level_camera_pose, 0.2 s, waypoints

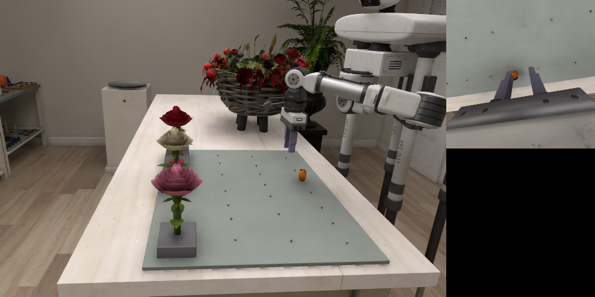R 232 359 1061, -1 100 1, -14 -1 99, 34. Base. Camera 1381, 1 33 94, 100 -4 0
R558590515499600501486499599034 B500500500

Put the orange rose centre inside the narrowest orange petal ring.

R567596510500600500486500599034
